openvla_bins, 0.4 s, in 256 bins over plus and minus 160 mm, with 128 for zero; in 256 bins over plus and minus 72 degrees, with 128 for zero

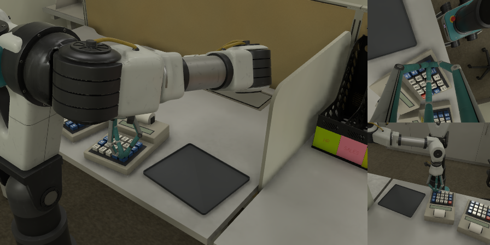R -182 93 1254, -2 83 55, -100 -1 -1, 0, tips 0 -6 199, 5 2 199, -6 3 199. Camera 821, 1 -84 -55

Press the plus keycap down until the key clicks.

128 109 116 128 128 128 43 128 107 130 148 140 130 109 139 130
